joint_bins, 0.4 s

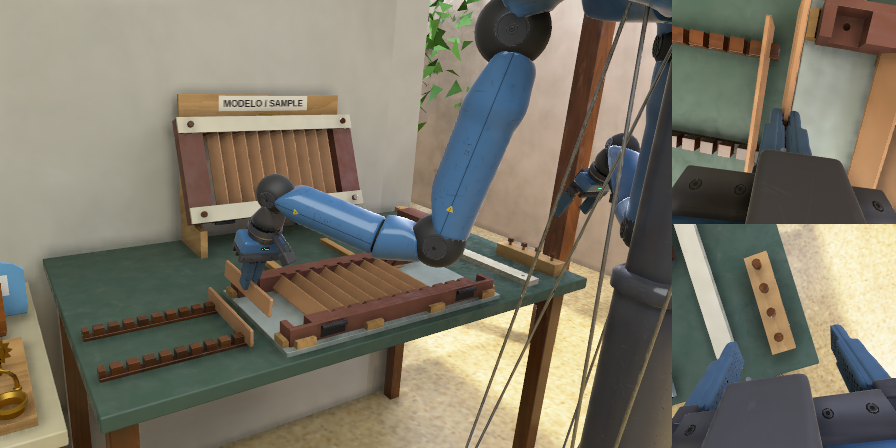R joints 38 -7 128 19 -95 -32, 420 -389 181, 52 0 -85, 0 -100 0, 94. L joints 47 6 98 8 -86 -40, 422 535 88, 33 14 -93, 13 -99 -10, 6. Torso joints 776. Base. Camera -621 845 558, 86 -42 -30, -42 -90 5

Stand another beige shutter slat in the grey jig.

128 128 128 128 128 128 255 72 95 162 86 142 177 0 128 128 128 128
